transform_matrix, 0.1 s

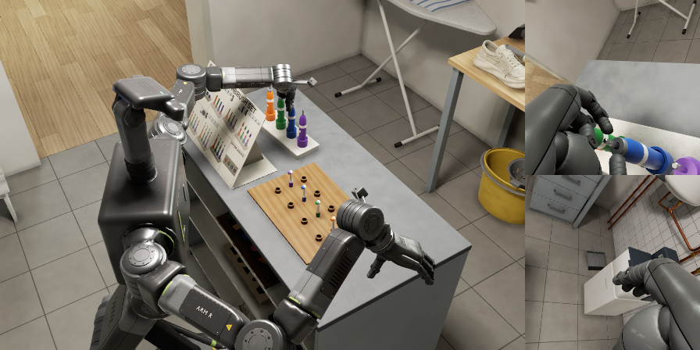R 560 -234 389, 0 0 -100, 100 0 0, 96, tips 15 -12 123, 21 106 124, 4 106 125, -13 107 122, -28 104 102. L 400 711 165, 0 0 -100, -23 -97 0, 13, tips 18 -26 107, 18 -65 108, 7 -44 65, -10 -42 58, -22 -41 52. Base. Camera 255 -985 1398, 1 73 -68, 100 -4 -3
right matrix: 0.000 1.000 0.001 0.560 1.000 0.000 -0.004 -0.234 -0.004 0.001 -1.000 0.389; gripper: 0.096; thumb: 0.015 -0.012 0.123; index: 0.021 0.106 0.124; middle: 0.004 0.106 0.125; ring: -0.013 0.107 0.122; little: -0.028 0.104 0.102
left matrix: 0.974 -0.228 0.005 0.400 -0.228 -0.974 0.001 0.711 0.004 -0.002 -1.000 0.165; gripper: 0.013; thumb: 0.018 -0.026 0.107; index: 0.018 -0.065 0.108; middle: 0.007 -0.044 0.065; ring: -0.010 -0.042 0.058; little: -0.022 -0.041 0.052
base: 0.000 0.000 0.000

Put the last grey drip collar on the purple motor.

right matrix: 0.000 1.000 0.001 0.559 1.000 0.000 -0.002 -0.234 -0.002 0.001 -1.000 0.389
left matrix: 0.974 -0.227 0.004 0.400 -0.227 -0.974 0.001 0.700 0.004 -0.002 -1.000 0.189; gripper: 0.025; thumb: 0.017 -0.019 0.107; index: 0.016 -0.074 0.107; middle: 0.007 -0.044 0.071; ring: -0.010 -0.041 0.064; little: -0.022 -0.040 0.056
